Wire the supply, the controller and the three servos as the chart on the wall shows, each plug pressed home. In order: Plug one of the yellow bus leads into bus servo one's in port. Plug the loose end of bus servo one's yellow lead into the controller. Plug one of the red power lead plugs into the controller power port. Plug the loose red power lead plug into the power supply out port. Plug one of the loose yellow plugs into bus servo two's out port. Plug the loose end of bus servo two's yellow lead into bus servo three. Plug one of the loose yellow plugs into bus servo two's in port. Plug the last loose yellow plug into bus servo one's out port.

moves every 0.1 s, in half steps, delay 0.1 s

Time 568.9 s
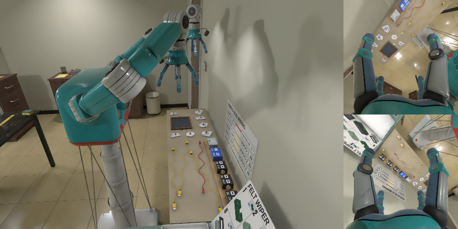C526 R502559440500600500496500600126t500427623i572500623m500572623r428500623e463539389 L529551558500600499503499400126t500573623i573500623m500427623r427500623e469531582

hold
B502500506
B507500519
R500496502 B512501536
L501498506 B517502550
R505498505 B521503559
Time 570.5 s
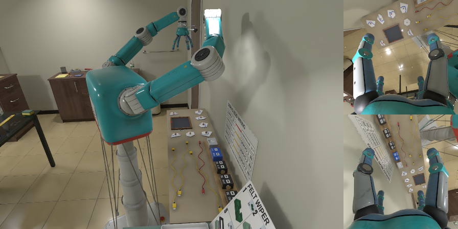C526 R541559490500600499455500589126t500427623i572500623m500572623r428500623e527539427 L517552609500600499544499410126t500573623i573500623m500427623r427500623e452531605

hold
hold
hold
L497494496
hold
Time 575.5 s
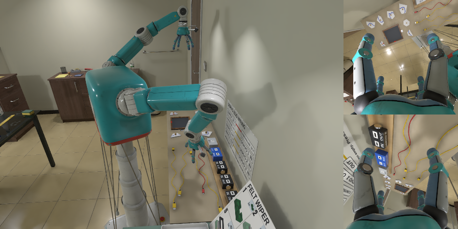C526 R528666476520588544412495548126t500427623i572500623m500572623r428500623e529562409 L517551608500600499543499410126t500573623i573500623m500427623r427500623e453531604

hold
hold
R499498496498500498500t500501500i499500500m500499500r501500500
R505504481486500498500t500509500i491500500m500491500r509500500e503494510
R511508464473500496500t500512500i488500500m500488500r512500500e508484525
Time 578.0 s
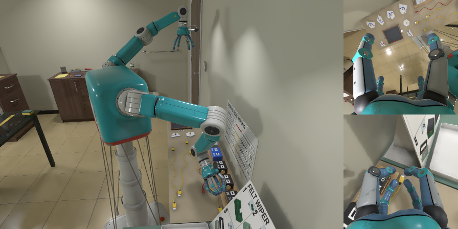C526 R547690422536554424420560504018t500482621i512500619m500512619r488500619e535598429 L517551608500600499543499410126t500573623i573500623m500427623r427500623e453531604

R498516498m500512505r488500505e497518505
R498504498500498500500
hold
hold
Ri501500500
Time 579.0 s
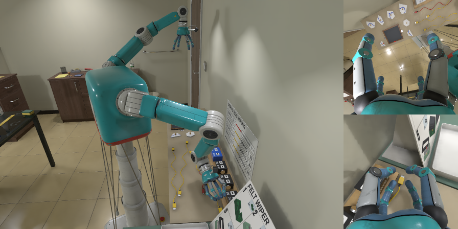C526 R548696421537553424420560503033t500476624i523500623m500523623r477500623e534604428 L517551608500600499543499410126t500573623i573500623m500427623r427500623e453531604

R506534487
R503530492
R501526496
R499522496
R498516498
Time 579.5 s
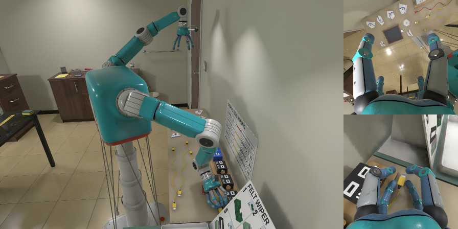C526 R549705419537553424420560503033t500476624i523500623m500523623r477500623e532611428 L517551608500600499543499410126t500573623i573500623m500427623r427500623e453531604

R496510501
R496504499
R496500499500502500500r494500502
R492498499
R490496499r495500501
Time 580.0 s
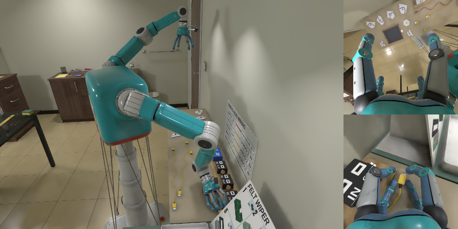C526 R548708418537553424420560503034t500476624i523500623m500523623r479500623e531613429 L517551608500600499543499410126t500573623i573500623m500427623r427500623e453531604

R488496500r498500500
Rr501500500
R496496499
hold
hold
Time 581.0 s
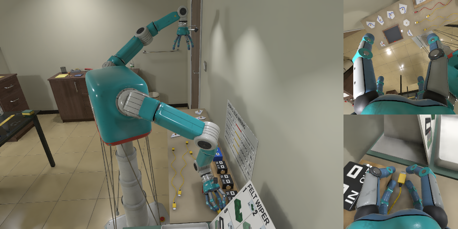C526 R547707418528553420421560512036t500475624i524500623m500524623r476500624e530614429 L517551608500600499543499410126t500573623i573500623m500427623r427500623e453531604

R503500492r498500500
R503502494
hold
Rr497500500
Rm500502500r496500500
hold
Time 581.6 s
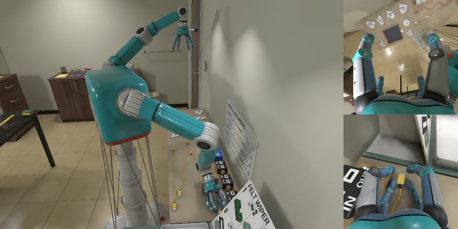C526 R547708417525553419421560515036t500475624i525500623m500523622r477500622e530614429 L517551608500600499543499410126t500573623i573500623m500427623r427500623e453531604

Rt500506500i495500500m500497501r501500501
R502502498t500513500i488500500m500490501r509500501
Rt500513500i488500500m500489501r510500501
Rt500507499i488500499
Rt500506499i493500499m500501498r498500499
Rt500504498i496500498m500491496r507500497
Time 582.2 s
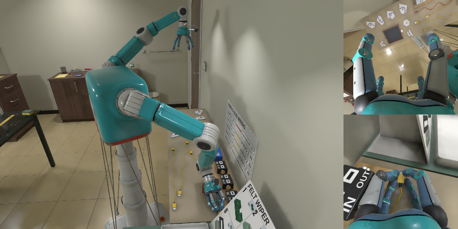C526 R547708417525553419421560515018t500488623i512500623m500519625r481500625e530615429 L517551608500600499543499410126t500573623i573500623m500427623r427500623e453531604

Rt500509495i489500493m500481490r517500491
Rt500515491i480500486m500471484r528500485
Rt500519486i474500478m500464474r536500475
Rt500518487i476500480m500463472r537500473
Rt500516487r536500474
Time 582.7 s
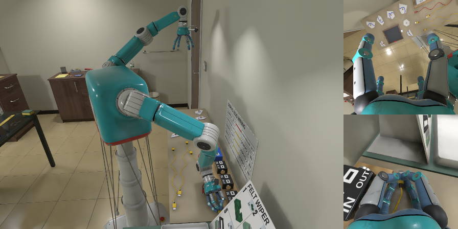C526 R547709417525553419421560515009t500495620i505500618m500517624r483500623e530615429 L517551608500600499543499410126t500573623i573500623m500427623r427500623e453531604

R500494500t500514489i480500484m500465475r533500477
R500478500502500500500t500517487i477500480m500462471r536500472
R500458502504504497500t500519485i474500477m500460467r539500469
R501454506511512490500i473500476m500459466r539500468
R499460508520520485500t500519484r539500467
R500466512524524483500
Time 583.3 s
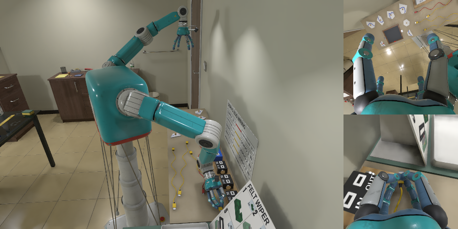C526 R548702418524556420424562520008t500496619i505500618m500517624r483500623e532609426 L517551608500600499543499410126t500573623i573500623m500427623r427500623e453531604

R502468516524524481500
R503472520524524481500
R501474522524524483500
R501478524524524483500
R502482526524524483500
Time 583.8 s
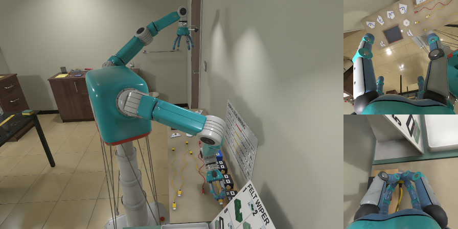C526 R548695423517570430442565550008t500496619i505500618m500517624r483500623e532600417 L517551608500600499543499410126t500573623i573500623m500427623r427500623e453531604

R502486528524524483500e498480484
R502488528524524483500e498482486
R502488530524524483500
R502490530524524483500
R502490528524524483500
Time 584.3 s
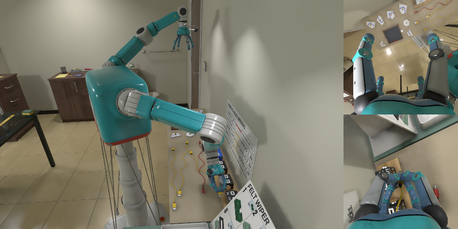C526 R549692432515583446470556577008t500496619i505500618m500517624r483500623e531595412 L517551608500600499543499410126t500573623i573500623m500427623r427500623e453531604

R500490528524524481500
R500490530524522481500
R502492528524522483500
R502492528526524482500
R500490528526524482500
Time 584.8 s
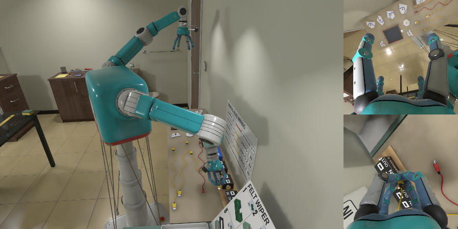C526 R549691440519590462497540592008t500496619i505500618m500517624r483500623e529594407 L517551608500600499543499410126t500573623i573500623m500427623r427500623e453531604

R500490530524524483500
R500492530524524483500
R502492530524524481500
R502492528524522483500
R504492528524522483500
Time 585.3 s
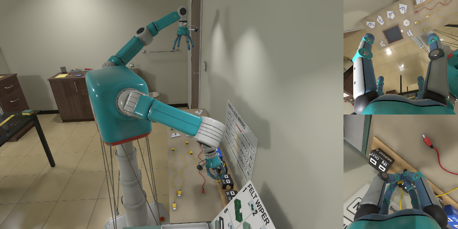C526 R550690449528593478523516596008t500496619i505500618m500517624r483500623e527595404 L517551608500600499543499410126t500573623i573500623m500427623r427500623e453531604

R506492527524524483500
R510494529524524481500
R512496527524524481500
R515496522526522482500
R521498519526522482500
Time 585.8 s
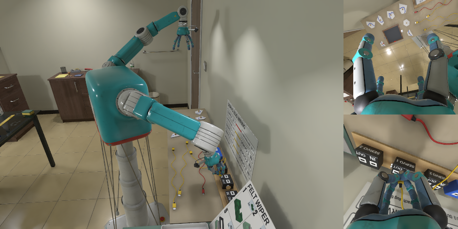C526 R553689457540591492545489589008t500496619i505500618m500517624r483500623e525599402 L517551608500600499543499410126t500573623i573500623m500427623r427500623e453531604

R524500513524524483500
R526502511522524483500e494516499
R529504506518518485500
R531504502513512490500
R518502499507506495500
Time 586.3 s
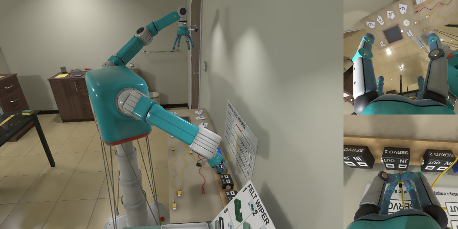C526 R561690461551586501558465574008t500496619i505500618m500517624r483500623e523603401 L517551608500600499543499410126t500573623i573500623m500427623r427500623e453531604

R506498501
R500496500
hold
hold
hold
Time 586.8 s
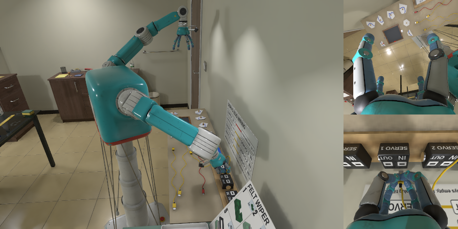C526 R563691461553585502558462572008t500496619i505500618m500517624r483500623e523603401 L517551608500600499543499410126t500573623i573500623m500427623r427500623e453531604

hold
R494506503495500497500
R489516506491498495500
R490516503
R496508501
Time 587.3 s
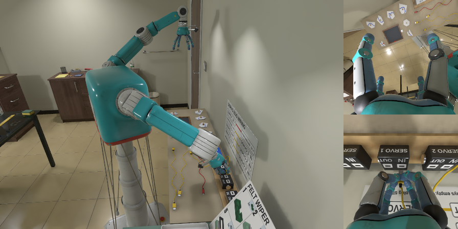C526 R562693462554584499557464574008t500496619i505500618m500517624r483500623e523606403 L517551608500600499543499410126t500573623i573500623m500427623r427500623e453531604

R498504500498500500500
R498502500
R500504500
R500508498
R498512498
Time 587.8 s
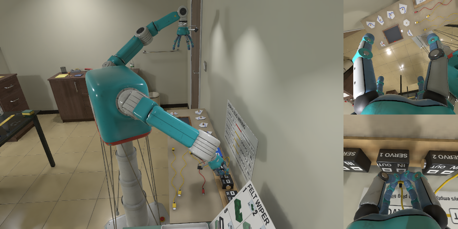C526 R561695462554584498557465574008t500496619i505500618m500517624r483500623e523608404 L517551608500600499543499410126t500573623i573500623m500427623r427500623e453531604

R498516498
R498518498
R498520498
R498514498
hold
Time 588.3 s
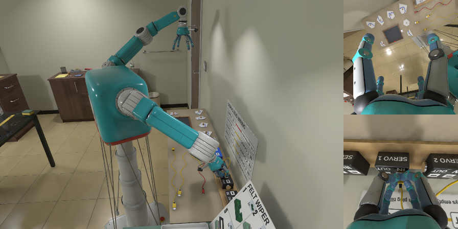C526 R562698462555583498556464574008t500496619i505500618m500517624r483500623e523610405 L517551608500600499543499410126t500573623i573500623m500427623r427500623e453531604

R498506498
R498500498
R498496498
R498494498
hold
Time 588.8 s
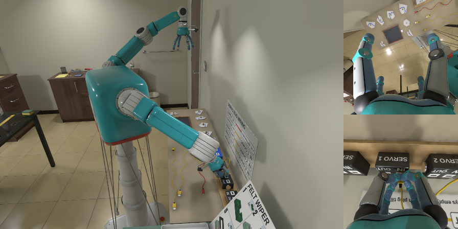C526 R561697462555584498557465574008t500496619i505500618m500517624r483500623e523609405 L517551608500600499543499410126t500573623i573500623m500427623r427500623e453531604

hold
hold
hold
hold
hold
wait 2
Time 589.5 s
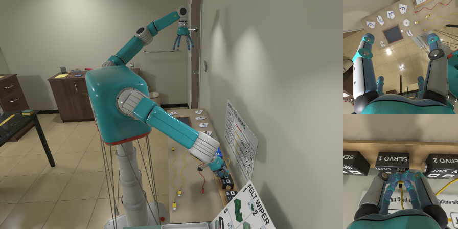C526 R561697462554584498557465574008t500496619i505500618m500517624r483500623e523609405 L517551608500600499543499410126t500573623i573500623m500427623r427500623e453531604

hold
hold
hold
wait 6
R498496498t500515488i477500481m500463471r536500473
R498498498t500501497i493500494m500479487r520500488
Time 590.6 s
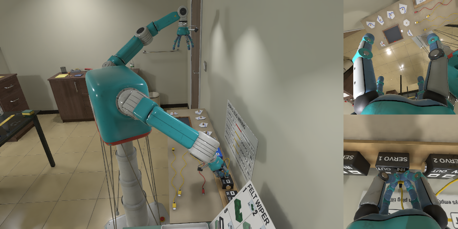C526 R561697462554584498557465574008t500496619i505500618m500517624r483500623e523609405 L517551608500600499543499410126t500573623i573500623m500427623r427500623e453531604

Rt500486503i513500503m500500497r500500498
R498496498t500482504i519500505m500507499r493500500
R498494500m500508499r492500500
R498492500t500491502r493500501
R494492499t500494501r496500500
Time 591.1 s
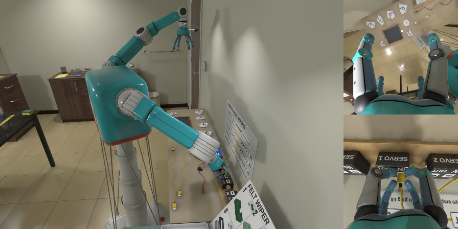C526 R561697462554584498557465574032t500479623i521500623m500524623r476500623e523609405 L517551608500600499543499410126t500573623i573500623m500427623r427500623e453531604

R488490500i504500501m500500501r499500500
R478484499r501500500
R470478500t500500501i501500500
R462468499t500501500m500499500e500482488
R456462502502502502500t500498500i502500500m500502500r498500500
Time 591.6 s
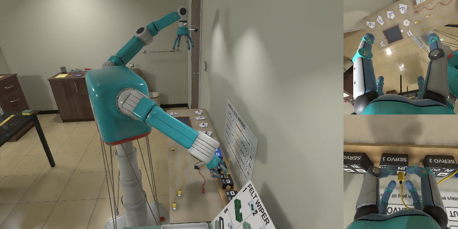C526 R555693462554584498557465574036t500475624i524500623m500524624r476500623e522607402 L517551608500600499543499410126t500573623i573500623m500427623r427500623e453531604

R464472515510508511500
R474486530517516520500t500498500
R479492537521520523500
R479492539521522523500i501500500
R477492540521522523500
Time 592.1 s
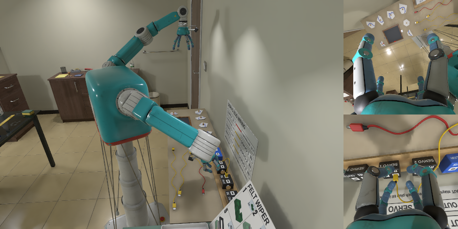C526 R547689469540592504572466560040t500473623i526500623m500526624r474500623e523606403 L517551608500600499543499410126t500573623i573500623m500427623r427500623e453531604

R479492537521522523500
R479494535522520525500
R479492535522520525500
R479492537521522523500
R479494537521522523500
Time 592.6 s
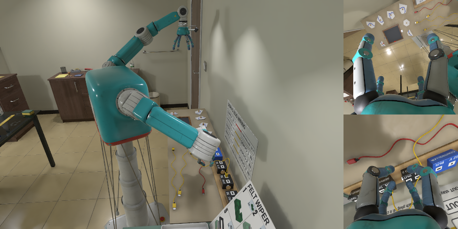C526 R541688478521596515588474540040t500473623i527500623m500526624r474500623e523607404 L517551608500600499543499410126t500573623i573500623m500427623r427500623e453531604

R479494537522520525500
R481494537521520523500e501506506
R481496537521520523500
R481496539521520523500
R483496539521522523500
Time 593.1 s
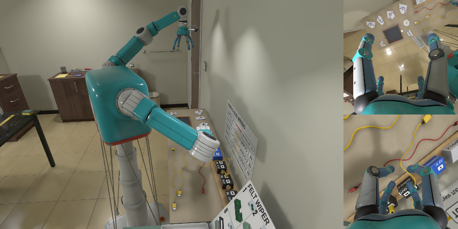C526 R535687491502594534598492516040t500473623i527500623m500526624r474500623e523610406 L517551608500600499543499410126t500573623i573500623m500427623r427500623e453531604

R483496539521522523500
R485498538522520525500
R485498538522520525500
R485500540521520523500
R487500540521522523500
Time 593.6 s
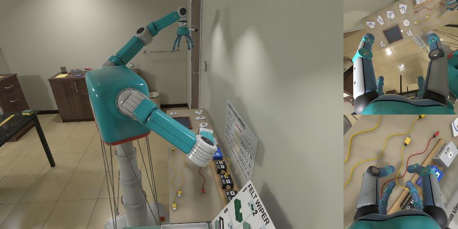C526 R530688502489585552599515497040t500473623i527500623m500526624r474500623e521617407 L517551608500600499543499410126t500573623i573500623m500427623r427500623e453531604

R489500540521522523500
R489502540521520523500
R489504540521520523500
R489506540521522523500
R489508540521522523500
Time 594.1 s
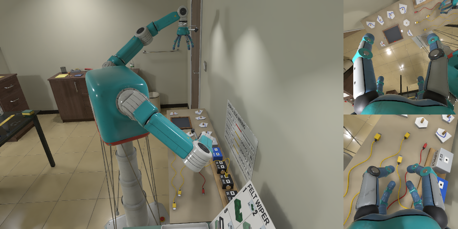C526 R528689514483569570590539483040t500473623i527500623m500526624r474500623e516626411 L517551608500600499543499410126t500573623i573500623m500427623r427500623e453531604

R489510540521520523500
R489514538521520523500
R489520534519520522500
R492526529512512512500
R493528523
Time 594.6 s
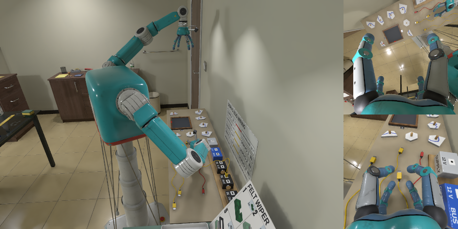C526 R525694524484553583577560477040t500473623i527500623m500526624r474500623e508638417 L517551608500600499543499410126t500573623i573500623m500427623r427500623e453531604

R496518513
hold
hold
hold
hold
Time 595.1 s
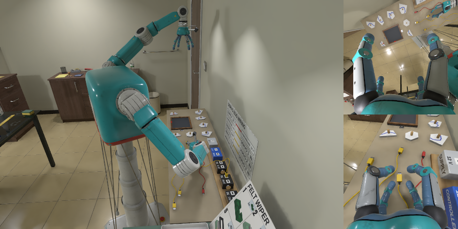C526 R525697526484553583577560477040t500473623i527500623m500526624r474500623e507640419 L517551608500600499543499410126t500573623i573500623m500427623r427500623e453531604

hold
R495512509
R490524518
R489528520500500502500
R492528517
R493526511
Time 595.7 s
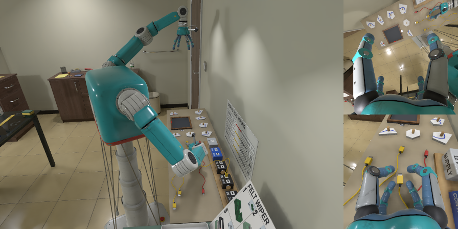C526 R523701529484553583577560477040t500473623i527500623m500526624r474500623e505643423 L517551608500600499543499410126t500573623i573500623m500427623r427500623e453531604

R495522507
R496518503
R498514500
R498506500
R498506498
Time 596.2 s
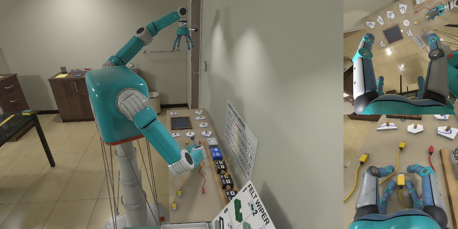C526 R523707531484553583577560477038t500473623i527500623m500525623r475500623e502647428 L517551608500600499543499410126t500573623i573500623m500427623r427500623e453531604

Rm500502500
Rm500503500r497500501
Rt500505500i495500500m500497500r502500501
Rt500513500i487500500m500490501r510500501
R498506498m500490501r511500501
Rt500512499i487500499m500489500r512500500
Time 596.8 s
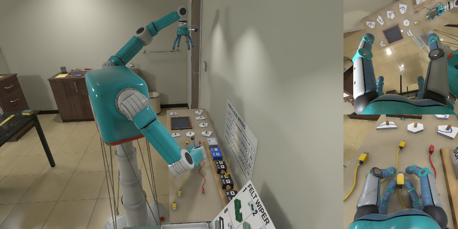C526 R523708530484553583577560477025t500481624i520500624m500519623r480500624e502646428 L517551608500600499543499410126t500573623i573500623m500427623r427500623e453531604

Rt500504497i492500495m500492495r509500495
Rt500511491i481500486m500478485r522500484
Rt500517485i473500476m500467473r533500472
Rt500517486i476500479m500465471r535500471
Rt500514489i482500484r535500471
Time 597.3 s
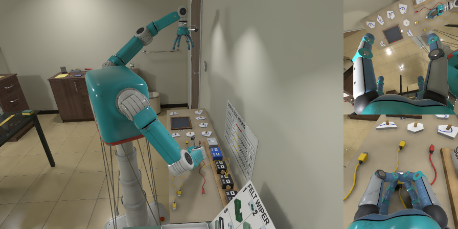C526 R523708531484553583577560477011t500493617i501500614m500517623r483500623e502647428 L517551608500600499543499410126t500573623i573500623m500427623r427500623e453531604

Rt500514490i484500486m500465471r536500471
hold
R498498498t500513491i486500488m500467473r534500473
R500480498498498498500t500511492i487500490m500468476r532500475
R502460498495496497500t500513490i485500487m500466472r535500472e533470479
R505452495490490487500t500514490i484500486m500465471r536500471
R505458493483484480500
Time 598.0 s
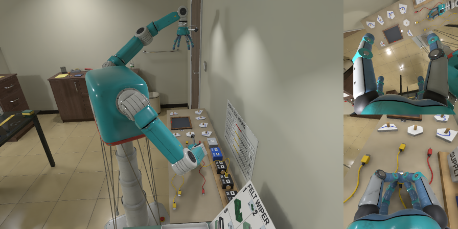C526 R523703530483556581579558477011t500493617i501500614m500517622r483500623e506644426 L517551608500600499543499410126t500573623i573500623m500427623r427500623e453531604

R507462493481480476500i484500486
R511466490481478476500
R512470486478478475500
R514472484478478475500
R516476482478478475500
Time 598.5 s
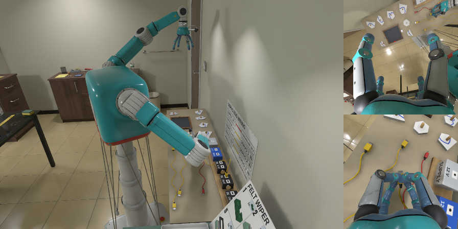C526 R526695526485575565594531486011t500493617i501500614m500517622r483500623e521628425 L517551608500600499543499410126t500573623i573500623m500427623r427500623e453531604

R516480482479478477500
R517482479481480476500
R519484479480480475500
R519486477478478475500
R519486477478478475500
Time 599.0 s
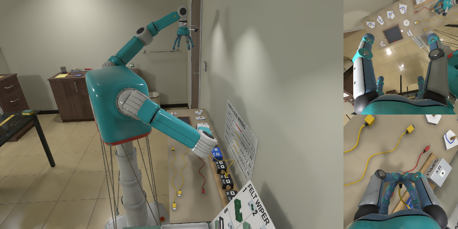C526 R532692520493588546600506502011t500493617i501500614m500517622r483500623e527620428 L517551608500600499543499410126t500573623i573500623m500427623r427500623e453531604

R517488479478478475500
R518488481479480477500
R520490481479480477500
R522490481478478475500
R522492483480478475500e515474518
